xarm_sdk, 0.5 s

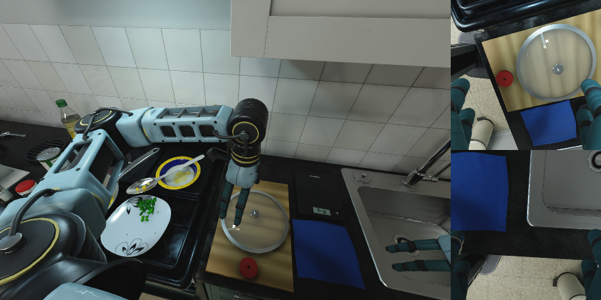R 499 -261 193, 16 8 -98, 43 -90 -1, 112, tips 18 -71 128, 19 71 128, -19 71 129, -19 -71 128. L 383 163 261, 0 0 -100, 99 11 0, 112, tips 19 66 131, 19 -67 131, -19 -66 131, -19 66 131. Base. Head 33 41. Camera 126 44 660, 63 41 -66, 54 -84 0
right.set_servo_cartesian([499.4, -261.0, 193.0, -179.6, -10.1, 25.1])
right.set_gripper_position(850)
right.move_thumb(18.5, -70.9, 128.2)
right.move_index(18.6, 71.4, 128.0)
right.move_middle(-18.6, 70.7, 128.7)
right.move_ring(-18.6, -71.2, 128.5)
left.set_servo_cartesian([382.9, 162.5, 261.0, -179.9, -0.1, 96.0])
left.set_gripper_position(850)
left.move_thumb(18.5, 65.7, 131.0)
left.move_index(18.6, -66.6, 130.8)
left.move_middle(-18.6, -66.4, 130.8)
left.move_ring(-18.6, 66.4, 130.7)
base.move(0.0, 0.0, 0.0)
head.move(33.0, 40.9)

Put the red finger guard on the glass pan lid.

right.set_servo_cartesian([499.5, -260.2, 193.1, -179.8, -10.1, 25.1])
right.move_thumb(18.9, -71.3, 128.1)
right.move_middle(-18.6, 71.0, 128.5)
right.move_ring(-18.6, -71.0, 128.2)
left.set_servo_cartesian([382.8, 163.7, 260.9, -179.9, -0.1, 96.0])
left.move_thumb(18.5, 66.0, 131.0)
left.move_index(18.6, -66.5, 130.9)
left.move_middle(-18.6, -66.3, 130.9)
left.move_ring(-18.6, 66.3, 130.7)
base.move(30.2, -35.6, 1.5)
head.move(32.9, 40.9)
